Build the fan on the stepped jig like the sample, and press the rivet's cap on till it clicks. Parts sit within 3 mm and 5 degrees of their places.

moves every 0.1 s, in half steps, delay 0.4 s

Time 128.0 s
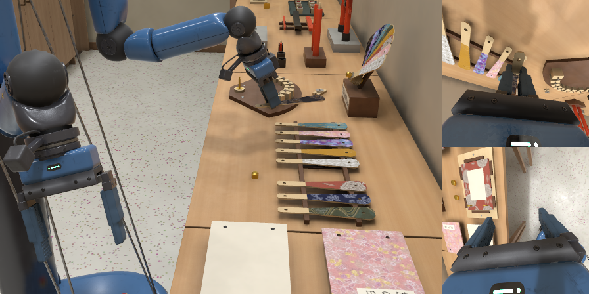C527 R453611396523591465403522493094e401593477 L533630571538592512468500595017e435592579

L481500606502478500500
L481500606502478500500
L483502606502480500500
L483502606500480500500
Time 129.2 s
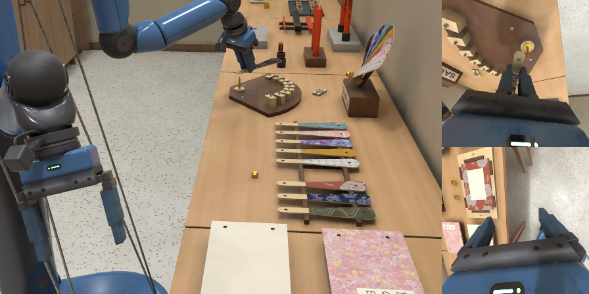C527 R453611396523591465403522493094e401593477 L521631639528592528429500570017e436592584

hold
hold
hold
hold
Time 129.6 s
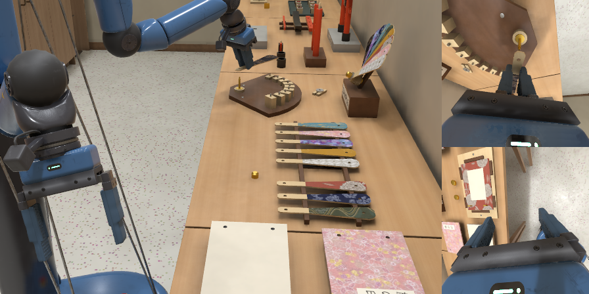C527 R454611396523591465403522493094e401593477 L520631644527592529427500568017e438592586

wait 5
L500512500
L498524500
L498528500
L500526500
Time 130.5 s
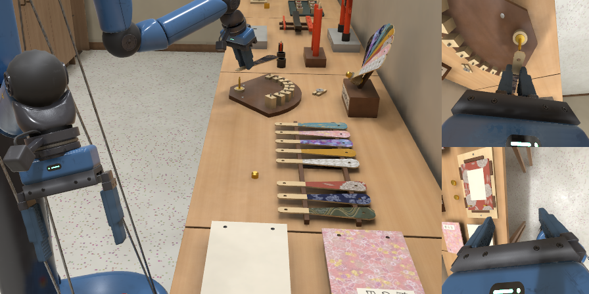C527 R453611396523591465403522493094e401593477 L521631644527592530427500568017e438592586

L500522498
L500516498
L500508500498500500500
hold
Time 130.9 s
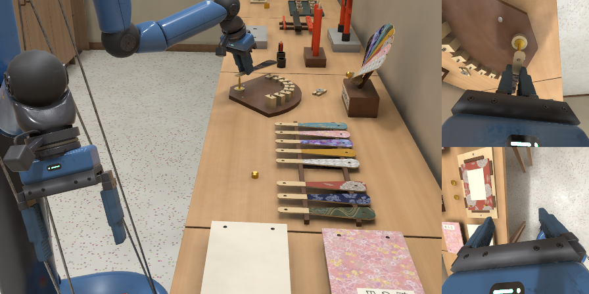C527 R453611396523591465403522493094e401593477 L520635644527592530427500568017e437592585

hold
hold
L498508500
L498518500
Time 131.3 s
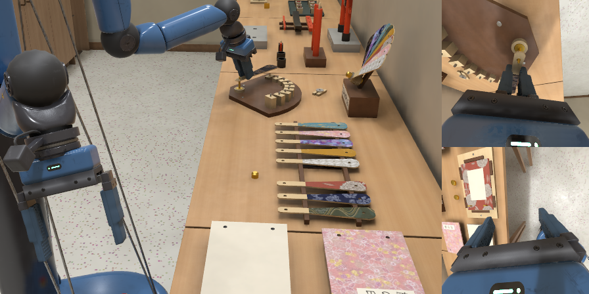C527 R453611396523591465403522493094e401593477 L520639644527592529427500568017e437592585

L500522500
L500522500
L500518500
L500512500
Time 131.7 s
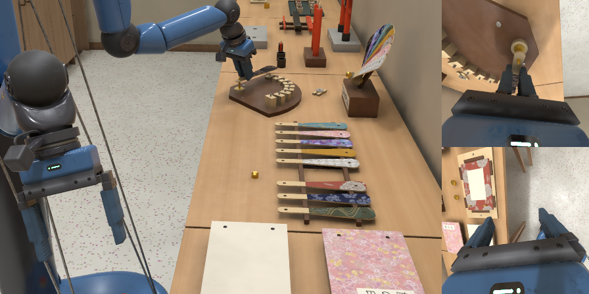C527 R453611396523591465403522493094e401593477 L520640644527592529427500568017e437592585

L500506500
hold
hold
L500498500500500500519
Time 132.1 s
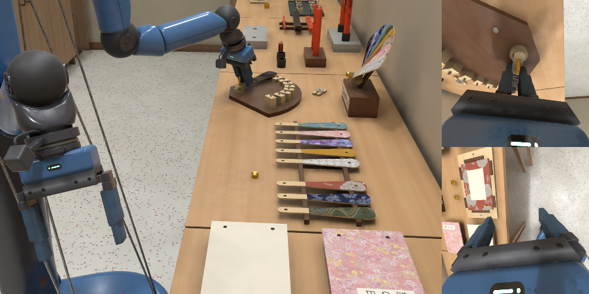C527 R454611396523591465403522493094e401593477 L520644644527592529427500568017e436592585

hold
hold
L500500500
hold
hold
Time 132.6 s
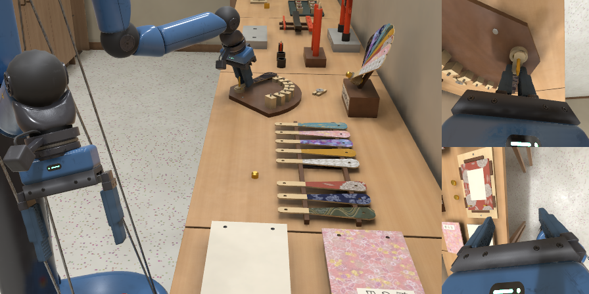C527 R453611396523591465403522493094e401593477 L520645644527592529427500568018e436592585

L500490500
L500472500
L503450492502502500500
L507432477502506500500
L513440450500514500500
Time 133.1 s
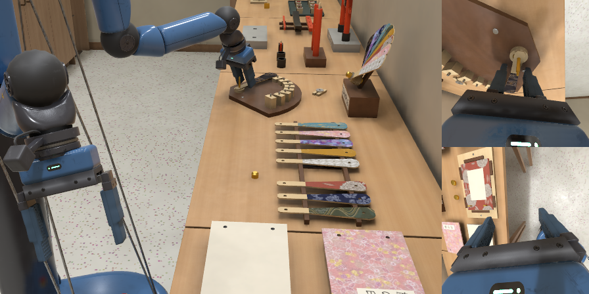C527 R453611396523591465403522493094e401593477 L520645644527592529427500568036e437592585

L521472422498522500500
L527496403498528500500
L528504399500528500500
L528504399500528500500
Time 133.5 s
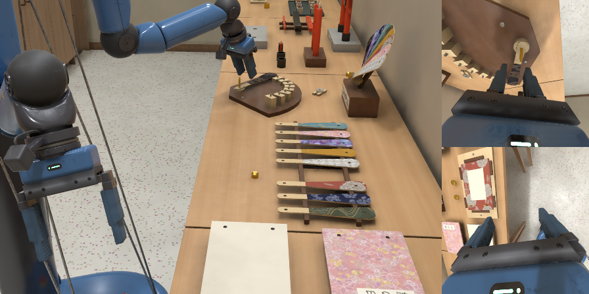C527 R454611396523591465403522493094e401593477 L521637643527592529427500569036e436592585

L528504399500530500500
L528504399498530500500
L528506397498528500500
L528508397498528500500
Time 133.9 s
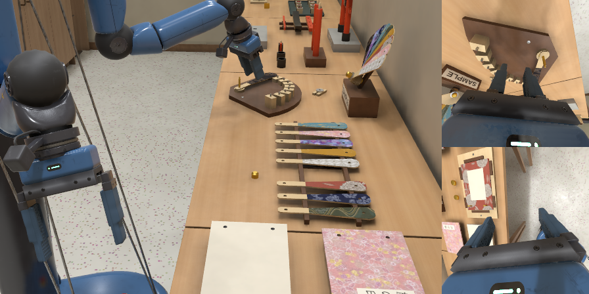C527 R453611396523591465403522493094e401593477 L526631622532592523442500582036e433592582

L528510399498528500500
L526512401498528500500
L526514399500528500500
L526516399500528500500
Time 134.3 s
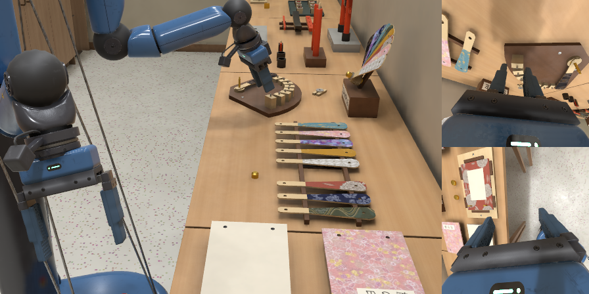C527 R453611396523591465403522493094e401593477 L532632600536592516461500592036e433593581

L526518401498528500500
L527518405498528500500
L524516414498524500500
L517512433498518500500
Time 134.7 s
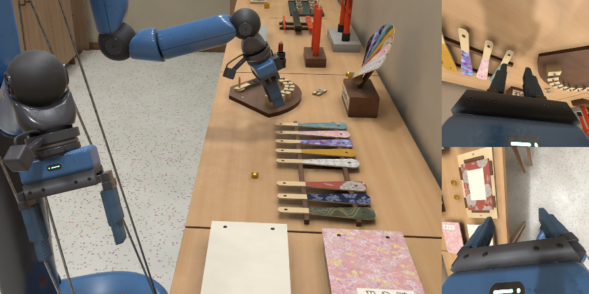C527 R453611396523591465403522493094e401593477 L538635577538592508482499598036e437592580

L512506454500514500500
L505504475500508500500
hold
hold
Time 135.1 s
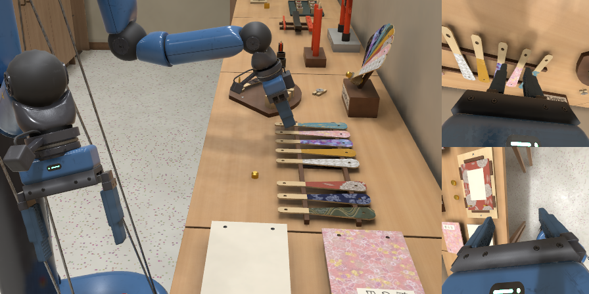C527 R453611396523591465403522493094e401593477 L543639559539592501500499600036e444591577

hold
hold
hold
hold
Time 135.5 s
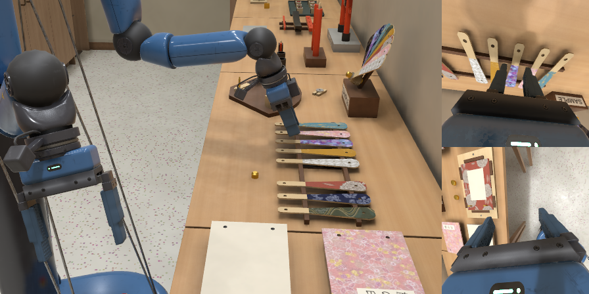C527 R454611395523591465403522493094e401593477 L545640550539592497508499600036e446591575

hold
L506516499
L510532499
L508534499
L504526499
L502514500
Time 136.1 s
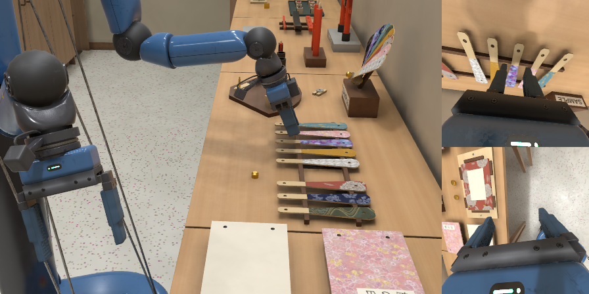C527 R453611396523591465403522493094e401593477 L545640550539592497508500600036e446591575

L500504500
hold
hold
L500500500498500500464
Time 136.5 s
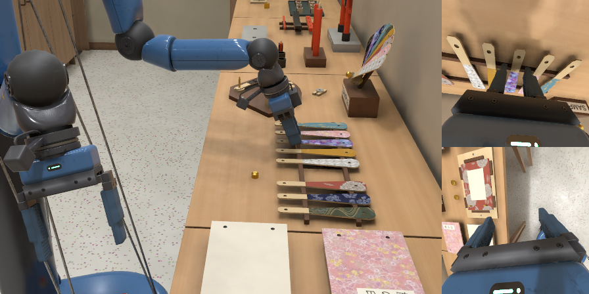C527 R454611396523591465403522493094e401593477 L547646550539592497508500600036e448591575

hold
hold
hold
hold
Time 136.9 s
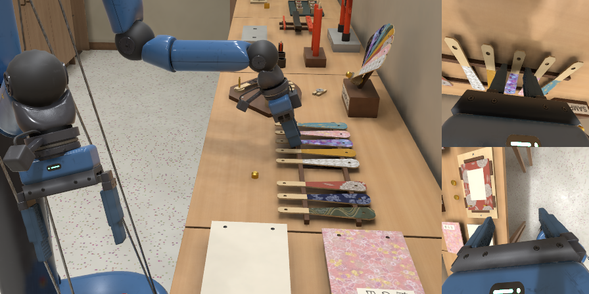C527 R453611396523591465403522493094e401593477 L547648550539592497508500600036e448590575

hold
L500488500
L500470500
L497448507500498500500
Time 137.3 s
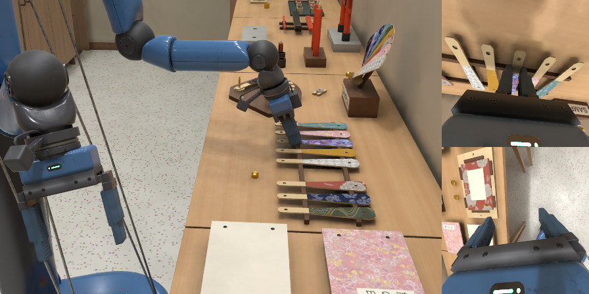C527 R454611396523591465403522493094e401593477 L547648550539592496508501600017e448591575

L494424517500496500500
L490426540502492500500
L482450571502486500500
L475476593500480500500
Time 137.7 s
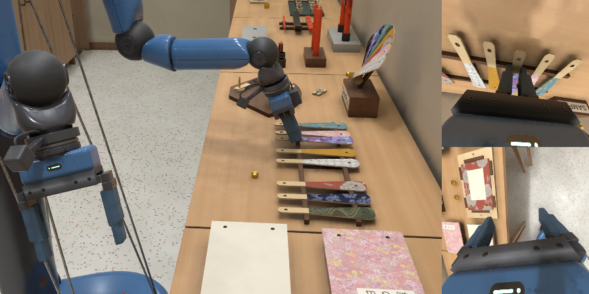C527 R454611396523591465403522493094e401593477 L547645550539592496508501600017e448591575

L472492601500478500500
L472500603500478500500
L472502603502478500500
L472502601502478502500
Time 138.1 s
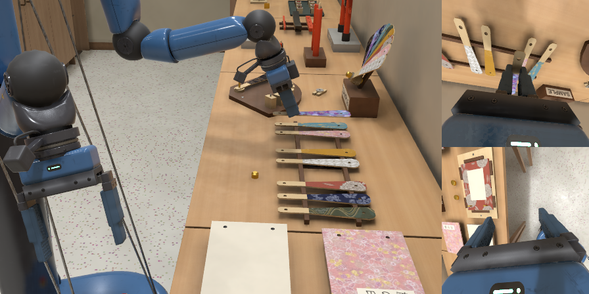C527 R453611395523591465403522493094e401593477 L544631559539592499502500600017e445591577

L472502601502478502500
L474502603500478500500
L474502603500478500500
L472500601502480500500
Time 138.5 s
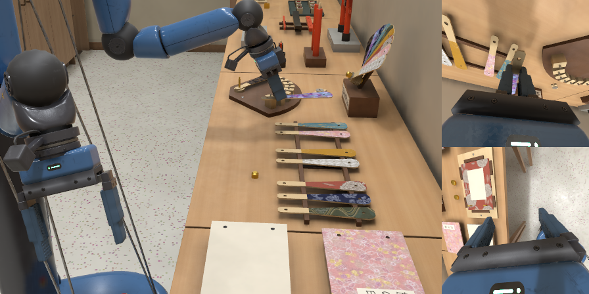C527 R453611396523591465403522493094e402593477 L539630578539592504487501599017e437592580

L472500601502480500500
L472500601502478500500
L472500603502478502500
L473502597500478502500
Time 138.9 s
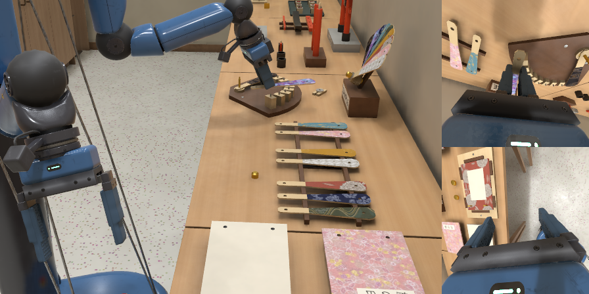C527 R453611396523591465403522493094e401593477 L533630604537592511469501595017e434592581

L476502588500480500500
L482500571502486500500
L488498546502490500500
L493500523
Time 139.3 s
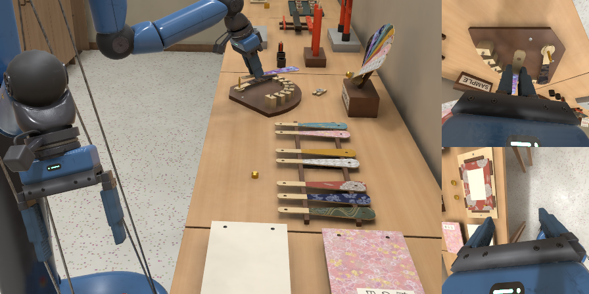C527 R453611396523591465403522493094e401593477 L527630623535592517456500590017e435592583

R500500498500502500500 L497500508
hold
hold
hold
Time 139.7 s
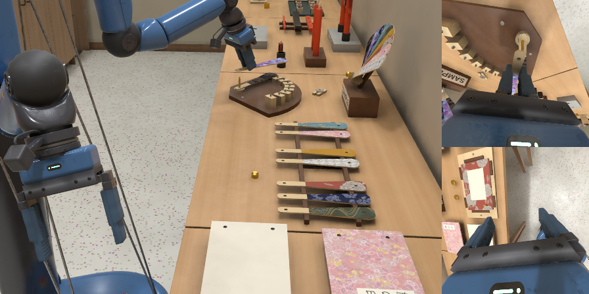C527 R454611396523591465403522493094e401593477 L522630642532592521445500583017e438592586

hold
hold
hold
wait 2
L500512500
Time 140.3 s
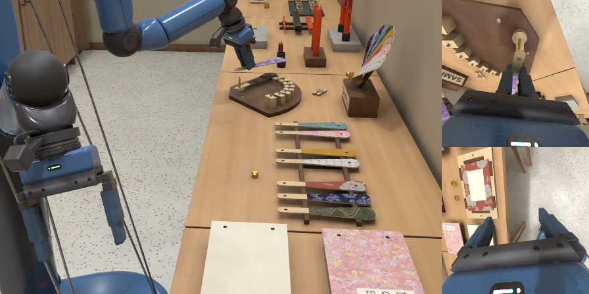C527 R454611395523591464403522494094e402593477 L522631643532592522444500583017e438592586

L500526500
L500530500
L500526500
L500520500
L500516500
hold
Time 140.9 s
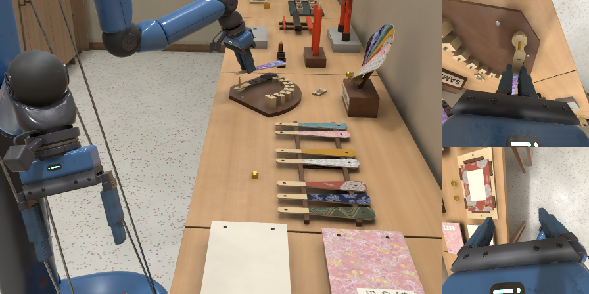C527 R453611395523591464403522494094e402593477 L522634643532592522444500583017e437592586

hold
hold
L500486500
L500470500
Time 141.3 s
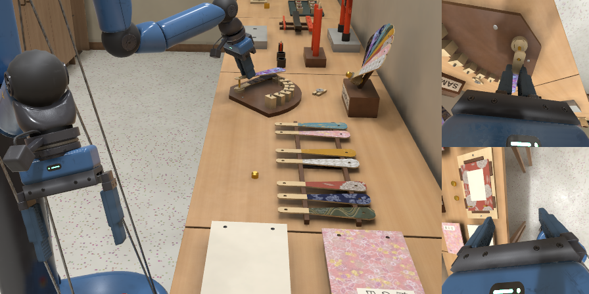C527 R453611395523591464403522494094e402593477 L522638643532592522444500583017e437592586

L500464500
L498468500
L500480500
hold
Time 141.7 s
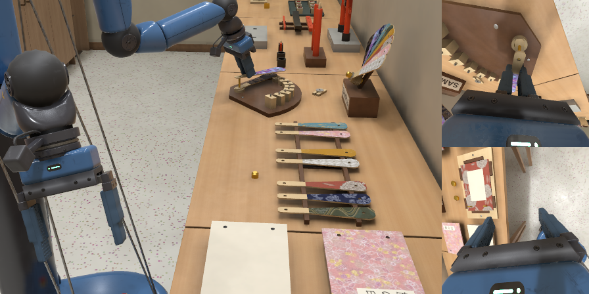C527 R453611395523591464403522494094e402593477 L522637643532592522444500583017e437592586

hold
L500500500
hold
hold
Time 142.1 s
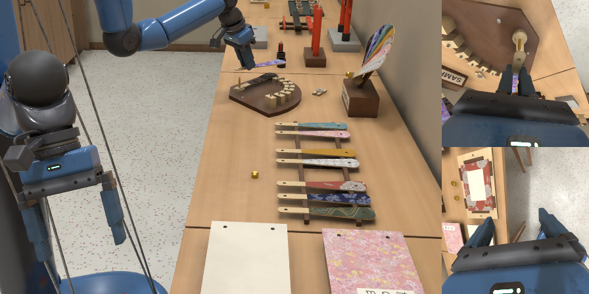C527 R453611395523591464403522494094e402593477 L522631643532592522444500583017e438592586

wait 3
L500512500501498496500
L500524500503498493500
L498528500503500493500
L498526500
L500520500
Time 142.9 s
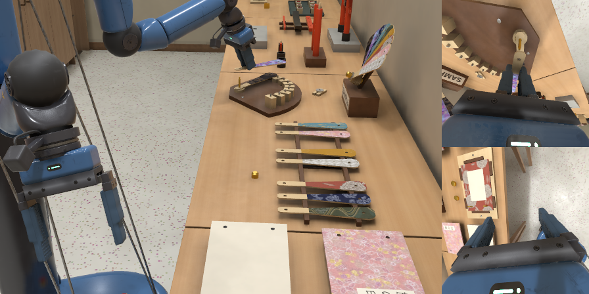C527 R453611395523591464403522494094e402593477 L522631643533592522444500583017e438592586

L500516500
hold
hold
hold
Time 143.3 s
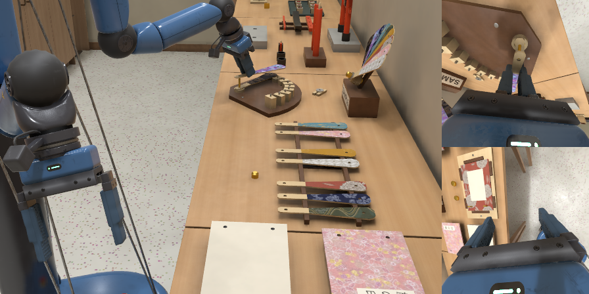C527 R453611395523591464403522494094e402593477 L522637643536590524444501583017e435592584

L500514500
L500526500
L500526500
L500520500
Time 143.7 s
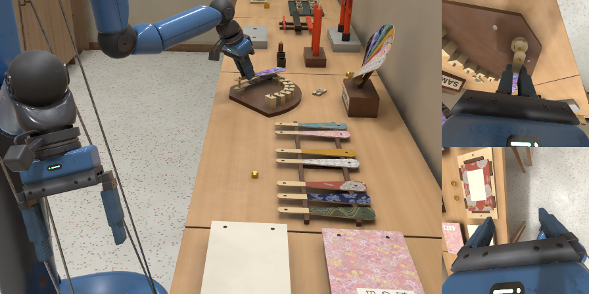C527 R454611395523591464403522494094e402593477 L522638643536590524444501583017e435592584

hold
hold
L500500500
hold
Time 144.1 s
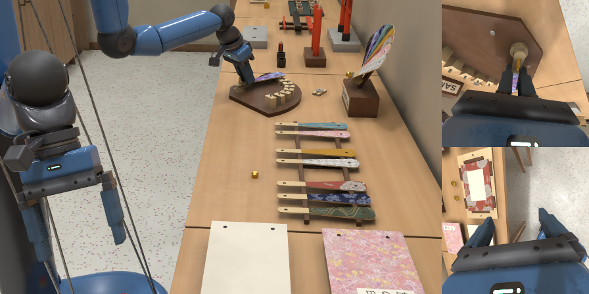C527 R453611395523591464403522494094e402593477 L522643643536590524444501583017e435592584

L500500500500500500519
hold
hold
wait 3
L500496500
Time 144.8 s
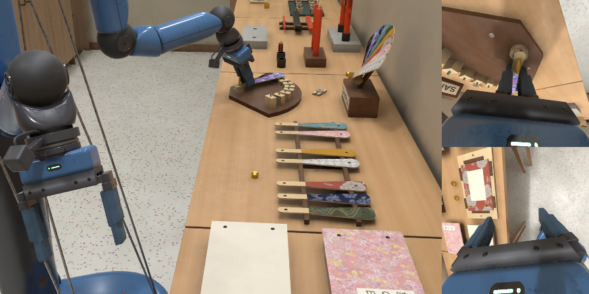C527 R453611395523591464403522494094e402593477 L522644643536590524444501583017e435592584

L500482500
L499462496
L501442480500502500500
L506436457500506500500
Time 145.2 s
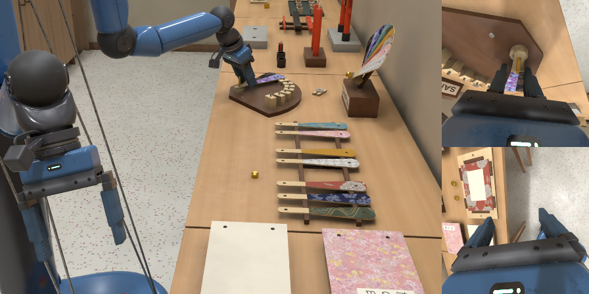C527 R454611395523591464403522494094e402593477 L522644643536590524444501583036e435592584

L510458428500510500500
L511488406500512500500
L514504397500512500500
L513504395500512500500
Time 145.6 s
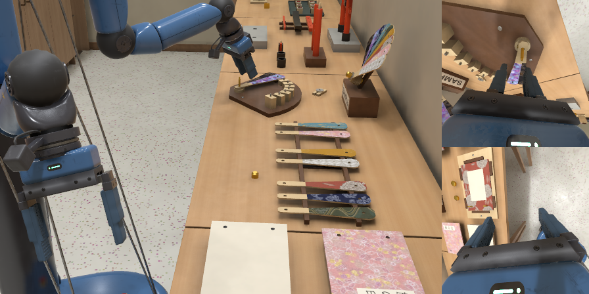C527 R454611396523591464403522494094e402593477 L522634640536590523445501583036e434592584

L513504395498514500500
L513504395498514500500
L514506397500514500500
L514506397500514500500
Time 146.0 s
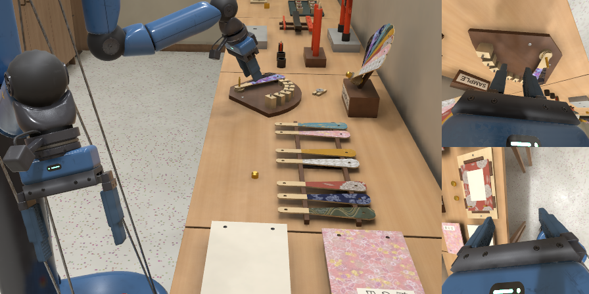C527 R453611395523591464403522494094e402593477 L525631619538590521452500588036e429593580

L513506395498512500500
L513506395498512500500
L513506395498514500500
L513508395498514502500
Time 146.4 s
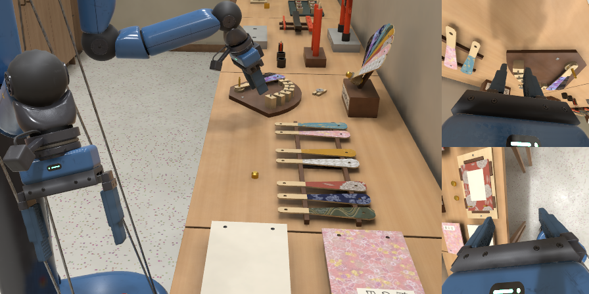C527 R453611395523591464403522494094e402593477 L527632599539590517460500592036e426593580

L514508397498514502500
L514506397498514500500
L511506395498514500500
L511508395500514500500
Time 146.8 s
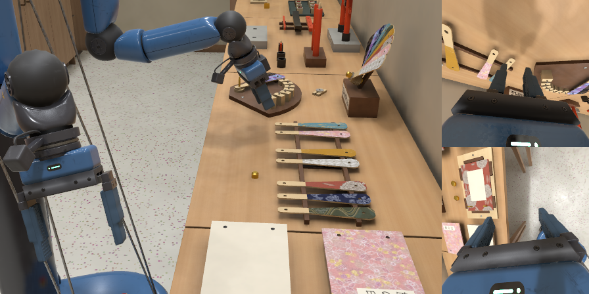C527 R453611395523591464403522494094e402593477 L530634573541591513470500595036e428593581

L513508395500512500500
L513506395498512500500
L514506397498514500500
L514506397498514500500
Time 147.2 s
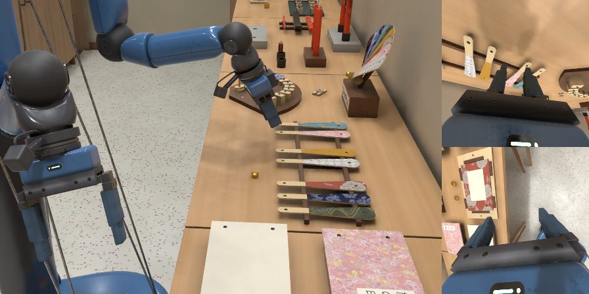C527 R454611395523591464403522494094e402593477 L533635550541591508480500598036e435592578

L511506395498514500500
L511506395498514502500
L512506397500514502500
L512506397500514500500
